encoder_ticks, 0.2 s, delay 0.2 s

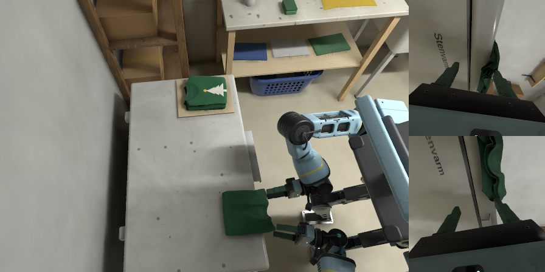R joints 141 -2 -143 135 -163 111 62, 475 -76 811, 98 5 -19, 19 4 98, 78. L joints 108 32 -120 136 -34 -95 8, 473 71 816, 96 -27 -5, 2 -13 99, 78. Torso joints 287. Base. Camera 744 237 1940, -2 -48 -88, -100 9 -3
3655,2020,415,3581,191,3306,2751,78,3279,2415,685,3590,1663,962,2139,78,287,0,0,2048

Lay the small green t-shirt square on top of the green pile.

3658,2025,413,3574,187,3294,2748,78,3281,2419,687,3582,1666,976,2144,78,287,0,0,2048
